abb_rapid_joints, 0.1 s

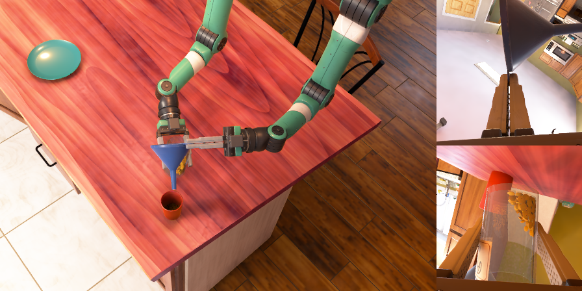R joints 10 4 81 75 -49 -97, 462 -101 90, 75 61 -25, -66 72 -21, 68. L joints -11 12 91 89 -38 -48, 481 -46 281, 63 -75 17, 70 47 -53, 1. Torso joints 421. Base. Camera 1049 264 1355, -48 -19 -86, -47 88 6
T_ROB_R: MoveAbsJ [10.2,3.7,81.0,75.4,-49.5,-96.8], vmax, fine, tool0;
T_ROB_R: g_MoveTo 67.8;
T_ROB_L: MoveAbsJ [-10.9,12.1,91.4,88.8,-38.5,-47.9], vmax, fine, tool0;
T_ROB_L: g_MoveTo 1.3;
Set_torso [420.5];
Set_base [0.0,0.0,0.0];

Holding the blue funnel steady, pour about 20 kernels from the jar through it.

T_ROB_R: MoveAbsJ [10.2,3.7,81.1,75.3,-49.5,-96.7], vmax, fine, tool0;
T_ROB_R: g_MoveTo 58.1;
T_ROB_L: MoveAbsJ [-11.5,10.7,98.1,80.6,-44.1,-52.3], vmax, fine, tool0;
T_ROB_L: g_MoveTo 0.0;
Set_base [0.0,0.2,0.0];
